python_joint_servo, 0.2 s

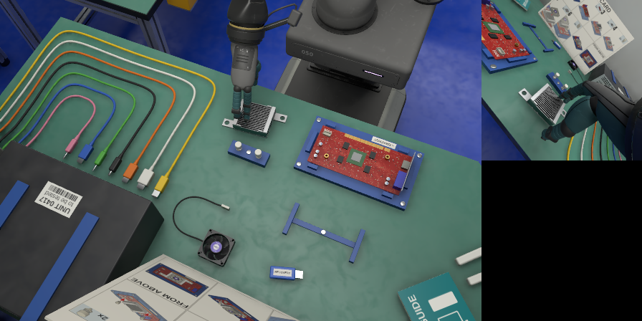R joints -20 -12 -39 131 21 28 -46, 415 -76 45, 0 0 -100, 99 15 0, 65, tips 13 2 105, 19 80 107, 5 79 105. Torso joints 383. Base. Camera 845 165 801, -36 -24 -90, -41 91 -8
arm.servo_j([-0.344, -0.210, -0.686, 2.283, 0.372, 0.483, -0.798])
arm.gripper.move(0.065)
arm.move_thumb(0.013, 0.002, 0.105)
arm.move_index(0.019, 0.080, 0.107)
arm.move_middle(0.005, 0.079, 0.105)
torso.move(0.383)
base.move(0.000, 0.000, 0.000)

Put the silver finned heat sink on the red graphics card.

arm.gripper.move(0.068)
arm.move_thumb(0.013, -0.003, 0.105)
arm.move_index(0.020, 0.083, 0.105)
arm.move_middle(0.005, 0.081, 0.105)
